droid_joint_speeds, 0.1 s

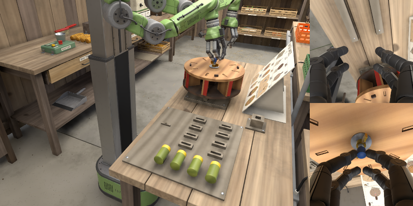R joints -51 -5 54 66 109 137 103, 431 110 1021, 32 -10 -94, 34 94 1, 13, tips 18 -14 147, 18 15 147, -18 10 144, -18 -9 145. L joints 40 -14 77 44 123 149 -120, 399 444 1007, -4 -13 -99, 94 -34 0, 50, tips 18 33 147, 18 -33 147, -18 -33 146, -18 33 147. Torso joints 824. Base. Camera 632 -1011 1414, -37 77 -52, 90 44 1

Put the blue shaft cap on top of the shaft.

[0.00, 0.00, 0.00, 0.00, 0.00, 0.00, 0.00, 0.90, 0.000, -0.010, 0.004, 0.000, 0.014, 0.009, 0.000, 0.000, 0.000, 0.000, 0.000, 0.000, 0.00, 0.00, 0.00, 0.00, 0.00, 0.00, 0.00, 0.60, 0.000, 0.000, 0.000, 0.000, 0.000, 0.000, 0.000, 0.000, 0.000, 0.000, 0.000, 0.000, 0.000, 0.000, 0.000, 0.00]
